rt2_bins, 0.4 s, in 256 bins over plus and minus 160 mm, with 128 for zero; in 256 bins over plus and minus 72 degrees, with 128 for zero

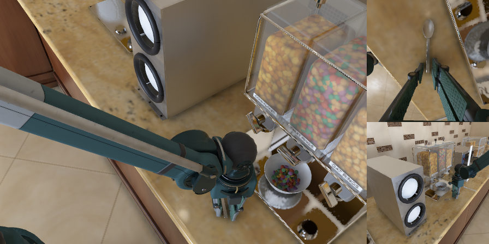R 617 -203 23, 0 0 -100, 87 -49 0, 27. Camera 285 -474 954, 35 51 -79, 82 -57 0

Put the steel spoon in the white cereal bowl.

0 128 128 128 128 128 128 255
